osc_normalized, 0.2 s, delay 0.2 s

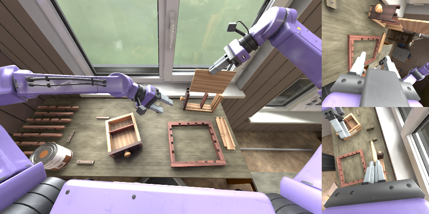R 559 -205 303, 2 57 -82, 100 -4 0, 5. L 421 1 202, 10 -76 -64, 9 -64 77, 56. Base. Head 3 53. Camera 125 4 584, 61 3 -79, 6 -100 0

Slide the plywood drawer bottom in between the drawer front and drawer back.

[-0.001, 0.001, -0.055, 0.000, 0.000, 0.000, 1.00, 0.000, 0.000, 0.000, 0.000, 0.000, 0.000, -0.19, 0.000, 0.000, 0.000, 0.000, 0.000]
